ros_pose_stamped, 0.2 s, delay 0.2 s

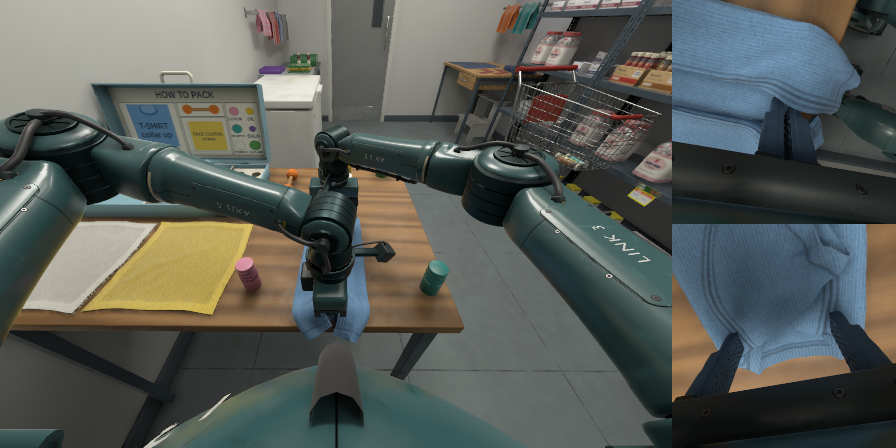R 557 5 17, -1 -1 -100, 1 100 -1, 84. L 320 9 16, 1 0 -100, -100 0 -1, 3. Base. Head 0 42. Camera 113 0 408, 74 0 -67, 0 -100 0
right_pose: {position: {x: 0.5572, y: 0.0051, z: 0.0169}, orientation: {x: -0.004, y: -1.000, z: 0.003, w: 0.007}}
right_gripper: {position: 0.0837}
left_pose: {position: {x: 0.3200, y: 0.0088, z: 0.0164}, orientation: {x: -0.708, y: 0.707, z: -0.001, w: 0.003}}
left_gripper: {position: 0.0033}
base: {forward: 0.0000, left: 0.0000, turn_left: 0.000}
head: {pan: 0.002, tilt: 0.732}

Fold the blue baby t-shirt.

right_pose: {position: {x: 0.5606, y: 0.0051, z: 0.0159}, orientation: {x: -0.004, y: -1.000, z: 0.006, w: 0.004}}
left_pose: {position: {x: 0.3229, y: 0.0084, z: 0.0153}, orientation: {x: -0.708, y: 0.707, z: -0.001, w: 0.003}}
left_gripper: {position: 0.0000}
